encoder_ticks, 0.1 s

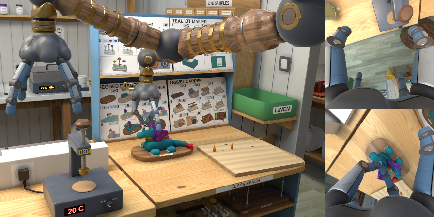R joints 31 83 -105 74 87 -73 163, 798 -185 1025, 0 0 -100, -48 -88 0, 0, tips 0 -9 179, 129 0 169, 0 7 178, -129 0 169. L joints -24 76 70 98 -78 -111 20, 676 449 1257, 0 0 -100, 0 -100 0, 195, tips 0 110 179, 110 0 179, 0 -110 179, -110 0 179. Torso joints 520. Base. Camera -66 1056 1490, 51 -82 -26, -84 -54 4
2399,2992,849,2893,3040,1218,3905,0,0,-9,179,129,0,169,0,7,178,-129,0,169,1777,2909,2844,3168,1165,782,2279,195,0,110,179,110,0,179,0,-110,179,-110,0,179,520,0,0,2048

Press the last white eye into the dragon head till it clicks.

2398,2986,847,2890,3034,1222,3905,0,0,-6,177,130,0,169,0,4,177,-130,0,169,1777,2909,2844,3168,1165,782,2279,195,0,110,179,110,0,179,0,-110,179,-110,0,179,520,0,0,2048
